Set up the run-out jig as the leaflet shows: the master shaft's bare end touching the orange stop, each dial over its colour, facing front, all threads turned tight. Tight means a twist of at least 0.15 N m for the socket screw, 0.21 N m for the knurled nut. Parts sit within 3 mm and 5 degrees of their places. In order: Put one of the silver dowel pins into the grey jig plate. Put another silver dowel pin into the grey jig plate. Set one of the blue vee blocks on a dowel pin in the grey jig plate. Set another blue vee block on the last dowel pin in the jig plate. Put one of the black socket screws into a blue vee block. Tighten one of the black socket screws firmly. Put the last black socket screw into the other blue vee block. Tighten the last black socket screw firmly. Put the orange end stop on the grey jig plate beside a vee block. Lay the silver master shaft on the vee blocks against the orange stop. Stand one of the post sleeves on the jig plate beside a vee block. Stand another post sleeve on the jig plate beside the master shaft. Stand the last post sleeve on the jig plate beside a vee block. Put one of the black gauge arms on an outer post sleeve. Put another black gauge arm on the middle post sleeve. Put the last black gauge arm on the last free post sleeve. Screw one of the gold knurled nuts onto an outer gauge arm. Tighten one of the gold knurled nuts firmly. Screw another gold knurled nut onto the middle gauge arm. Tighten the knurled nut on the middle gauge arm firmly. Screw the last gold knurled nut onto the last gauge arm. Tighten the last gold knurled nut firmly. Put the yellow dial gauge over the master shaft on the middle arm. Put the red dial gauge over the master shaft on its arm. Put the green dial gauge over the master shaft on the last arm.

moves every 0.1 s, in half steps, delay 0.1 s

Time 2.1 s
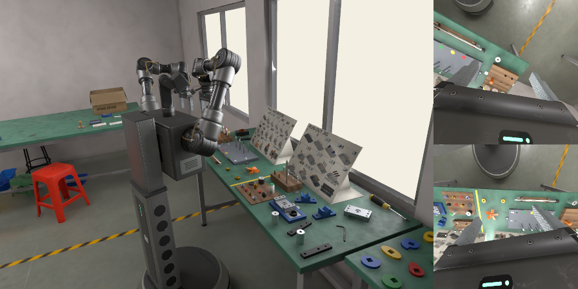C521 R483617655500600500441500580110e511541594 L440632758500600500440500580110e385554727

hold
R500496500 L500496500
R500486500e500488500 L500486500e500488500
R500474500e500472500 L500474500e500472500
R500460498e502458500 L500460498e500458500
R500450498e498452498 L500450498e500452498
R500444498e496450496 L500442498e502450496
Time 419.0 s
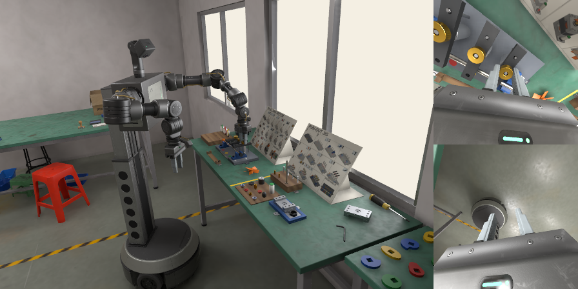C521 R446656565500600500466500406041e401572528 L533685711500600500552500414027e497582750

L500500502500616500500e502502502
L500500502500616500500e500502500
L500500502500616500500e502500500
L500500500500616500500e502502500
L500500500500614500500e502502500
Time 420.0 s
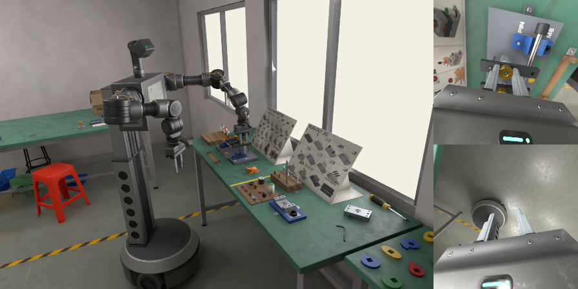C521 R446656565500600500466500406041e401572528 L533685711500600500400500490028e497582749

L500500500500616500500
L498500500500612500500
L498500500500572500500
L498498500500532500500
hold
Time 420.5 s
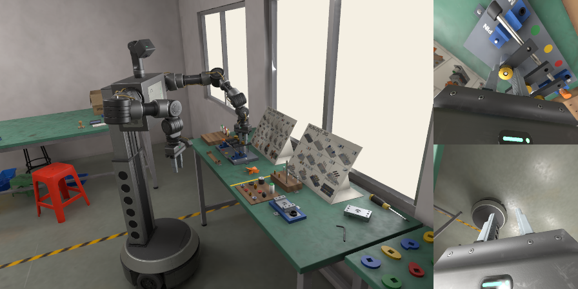C521 R446656565500600500466500406041e401572528 L533685711501600500424500565027e497580748

hold
hold
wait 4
L498496502500502500510
L498496502500502500506
hold
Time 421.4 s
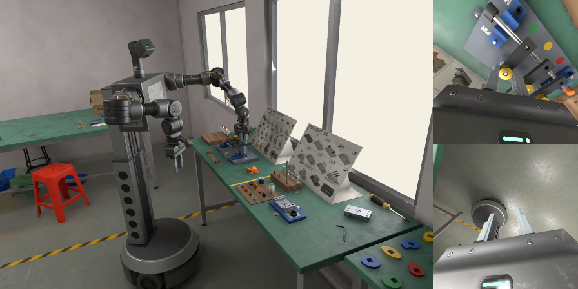C521 R446656565500600500466500406041e401572528 L533685711500600500425500566031e497580749

hold
L500488500
L500468500
L495456522500492500497
L481462559500480500500
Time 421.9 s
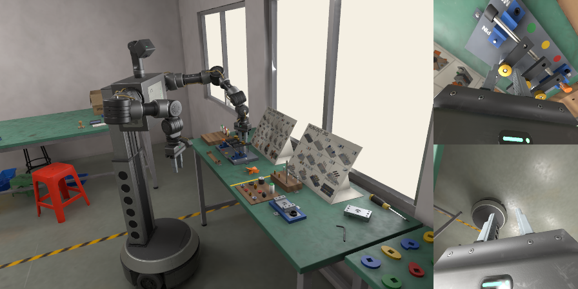C521 R446656565500600500466500406041e401572528 L532679712501600500424500565030e496575751

L471480594500470502500
L465492610498464502500
L466498614498464500500
L466500612500464500500e468516620
L466500612500464500500
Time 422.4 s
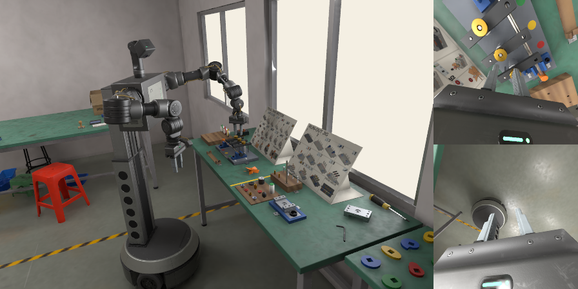C521 R446656565500600500466500406041e401572528 L524677738501600500409501541030e491573778

L464500612500462502500
L464500612500462502500
L464500614502464500500
L466500612500464500500e439518593
L466500612500464500500e432520591
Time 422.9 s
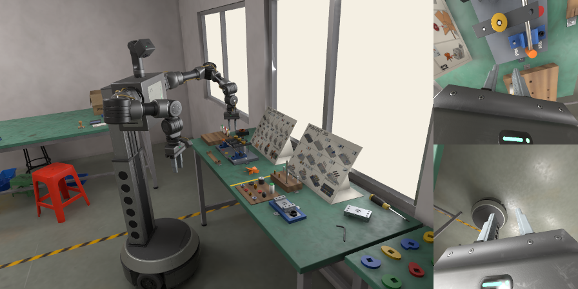C521 R446656565500600500466500406041e401571528 L516677767501600500400501510030e478576804

L467500608500464502500
L469500600502468500500
L476504577500474500500
L484514549500484500500
L495514522
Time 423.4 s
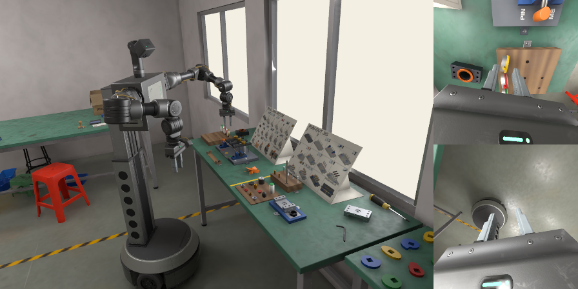C521 R446656565500600500466500406041e401571528 L509678789500600499401500485030e465579819

L498508506502498500500
L500502500
hold
hold
hold
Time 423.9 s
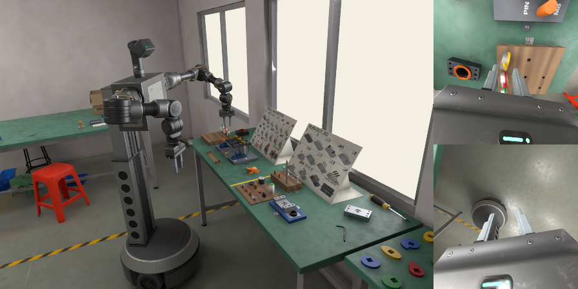C521 R446656565500600500466500406041e401571528 L509679789500600500401500484030e465580819

hold
L502502498
hold
hold
hold
L502524502
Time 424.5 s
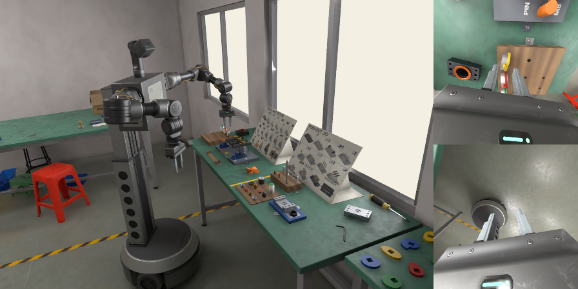C521 R446656565500600500466500406041e401571528 L509679789500600500401500484030e465580819

L504548502
L502564502498502502500
L502564500
L500552500500500500500
L500536500
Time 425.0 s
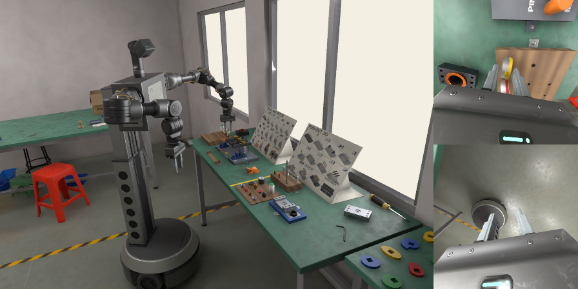C521 R446656565500600500466500406041e401571528 L510692789499600499401499485030e468587816

L500518500
hold
hold
L500498500500500500470
hold
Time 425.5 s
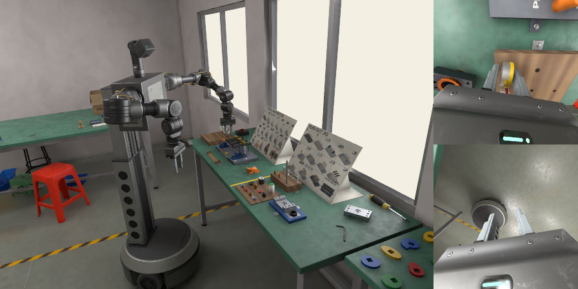C521 R446656565500600500466500406041e401571528 L510695789500600500401500484030e469588815

hold
L498500500
L498496500
L500480500
L500458500
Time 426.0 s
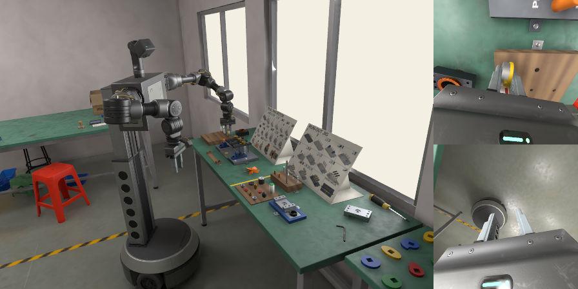C521 R446656565500600500466500406041e401572528 L510694789500600500401500484018e468588816

L500438500
L500424498
L502406494
L501396484500498500500
L504412452500496500500
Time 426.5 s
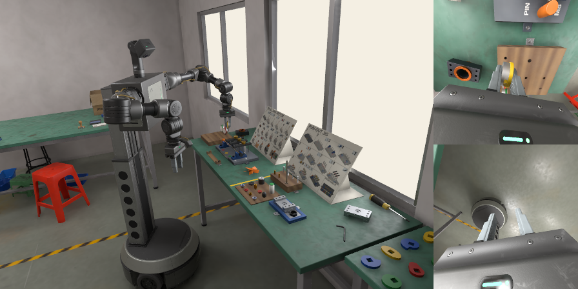C521 R446656565500600500466500406041e401571528 L510674788500600500401500484018e465578819

L504440418500492502500
L507470392500490502500
L508488381500490500500e559484435
L506500382500490500500
L506500382500490500500
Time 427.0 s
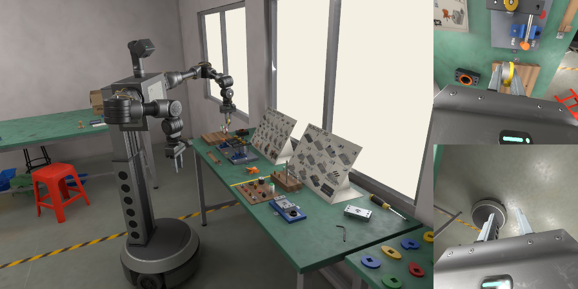C521 R446656565500600500466500406041e401572528 L511666763500600500403500476018e476573806

L504500382498490500500
L506498380498490500500
L506498382500490500500
L508500381500490500500e547490398
L507510394500492500500e537486406
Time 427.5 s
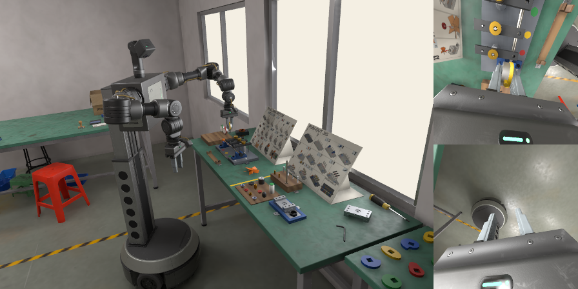C521 R446656565500600500466500406041e401572528 L513666733500600500406500467018e489574784

L504520412498492500500e528496418
L501530448e517518447
L501530478
L502520498500500498500
L500508502
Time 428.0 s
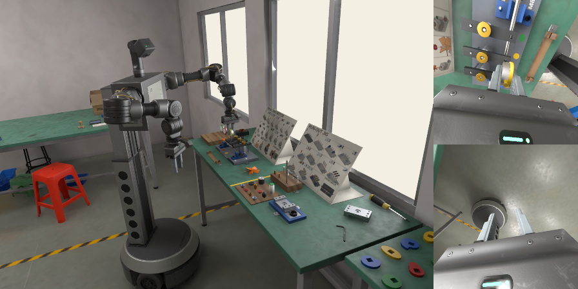C521 R446656565500600500466500406041e402571528 L513672720500600500407500464018e494576771

hold
hold
hold
hold
hold
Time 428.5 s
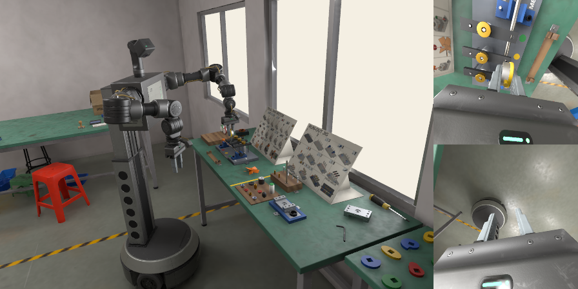C521 R446656565500600500466500406041e402571528 L513672720500600500407500464018e494576771

L500500504
hold
hold
hold
L498506500500502500500
L498514498
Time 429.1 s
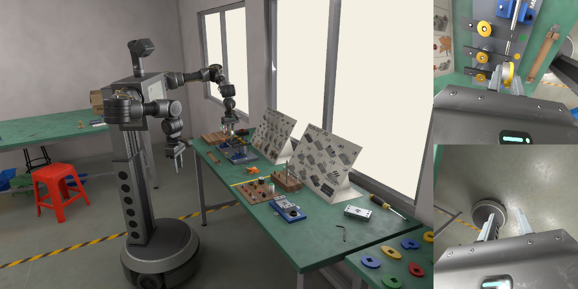C521 R446656565500600500466500406041e402571528 L513672721500600500407500464018e494576771

L498518498500502500500
L500518500
L500522500
L498526500
L498526500
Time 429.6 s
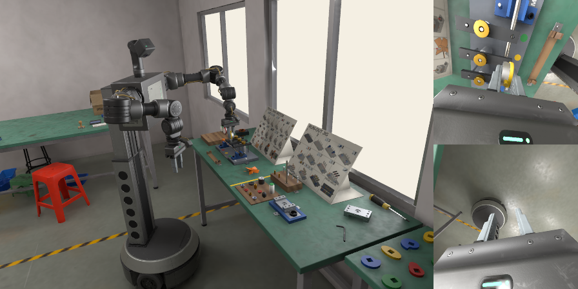C521 R446656565500600500466500406041e402571528 L513678720500600500406500465018e494580771

L500522500
L500514500
hold
hold
L500500500500500500510
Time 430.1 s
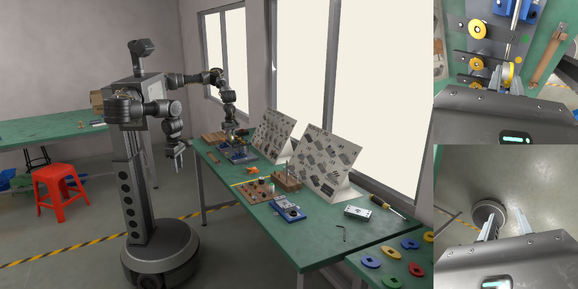C521 R446656565500600500466500406041e402571528 L513681720500600500406500465018e494582770

hold
hold
hold
L498488500
L498466500
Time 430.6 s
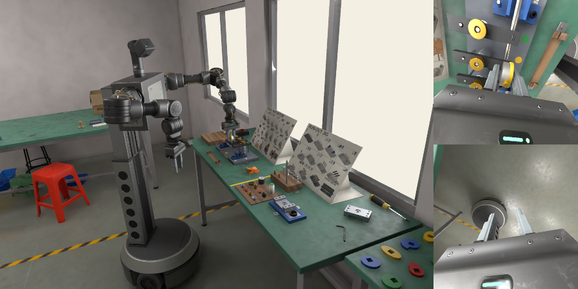C521 R446656565500600500466500406041e402571528 L513681720500600500406500465028e494582770

L500436502
L500410504
L497414528500498500503
L491444569
L487478605500496502500e463478592
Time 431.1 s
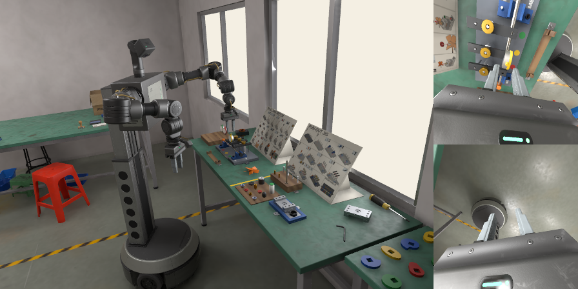C521 R446656565500600500466500406041e402571528 L512663726501600500407501464031e491571778

L488494619500494502500
L488500619500494502500
L486500617500494500500
L486500615500494500500
L486500617500494500500
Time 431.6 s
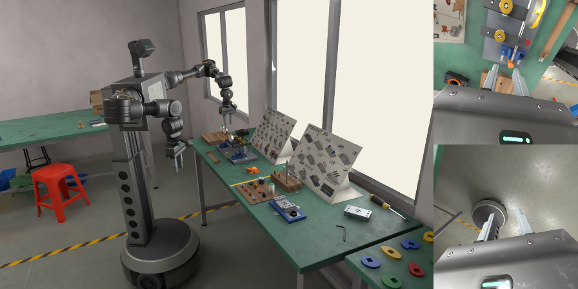C521 R446656565500600500466500406041e401572528 L509663755500600499408500460031e478570803

L486500619502494500500
L486502619502494500500e435504571
L488500615500494500500e437502561
L488500615500494500500
L488506613500494500500
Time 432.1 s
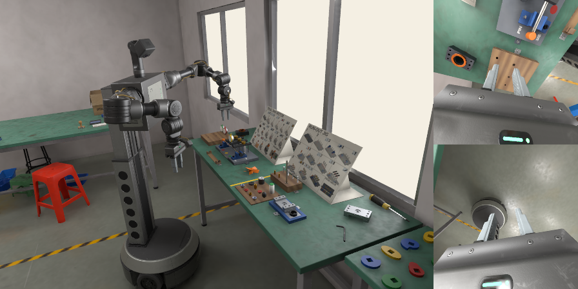C521 R446656565500600500466500406041e401572528 L506663785500600499411500455031e462572821

L488520611502494500500
L491542591502494500500
L493568556
L497572526
L498556508
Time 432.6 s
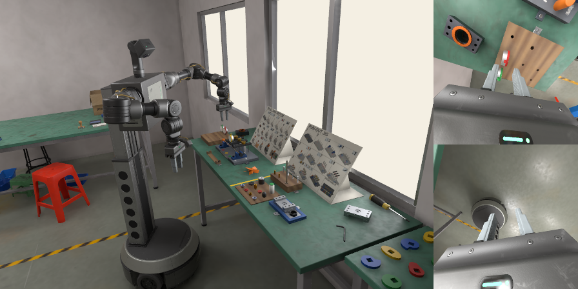C521 R446656565500600500466500406041e401572528 L504675804500600500412499452031e455579827

L500532500
hold
hold
hold
hold
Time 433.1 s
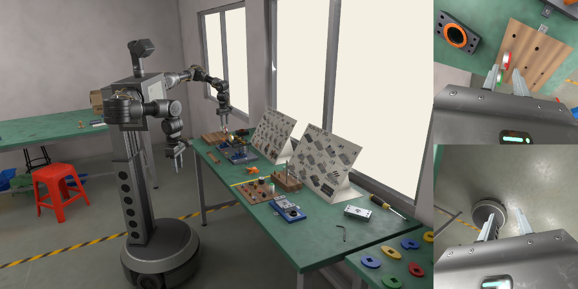C521 R446656565500600500466500406041e401571528 L504679804500600500412500452031e455581827

hold
hold
L500500498
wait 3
L500522498
L500546498
L500564500
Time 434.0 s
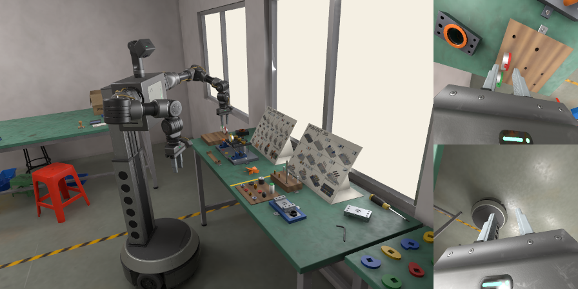C521 R446656565500600500466500406041e401571528 L504682804500600500412500452031e457582826

L502564500
L500554500
L500538500
L500518500
hold
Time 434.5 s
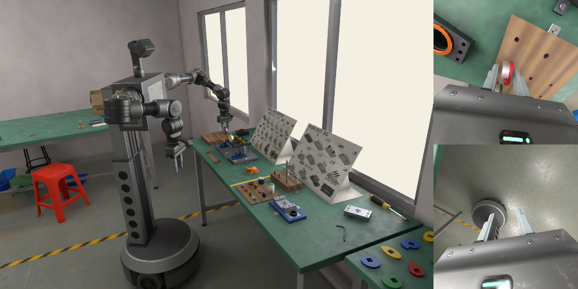C521 R446656565500600500466500406041e401571528 L504695804500600500412500452031e460588823

hold
L500500500500500500469
hold
hold
hold
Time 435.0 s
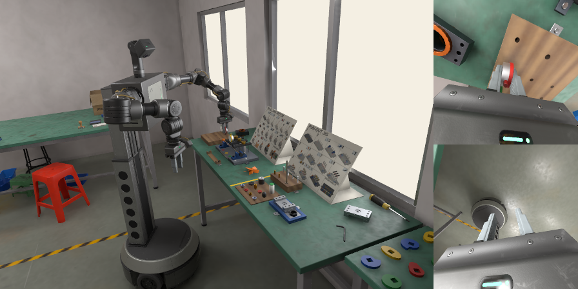C521 R446656565500600500466500406041e401571528 L504695804500600500412500452018e460588823

L500496500
L500480500
L500458500
L500438500
L500424498
